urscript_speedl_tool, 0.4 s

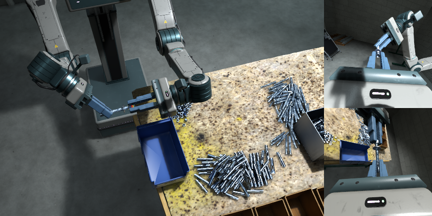R -157 720 395, 74 59 -34, 16 -64 -75, 8. L -84 717 415, -96 7 -26, -27 -16 95, 13. Camera 1999, 0 87 50, 100 0 0

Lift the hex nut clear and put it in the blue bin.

speedl(in_tool([0.000, 0.000, 0.000, 0.00, 0.00, 0.00]), a=5) # right
rq_move(255) # right
speedl(in_tool([0.000, 0.001, -0.002, 0.00, 0.00, -0.51]), a=5) # left
rq_move(254) # left
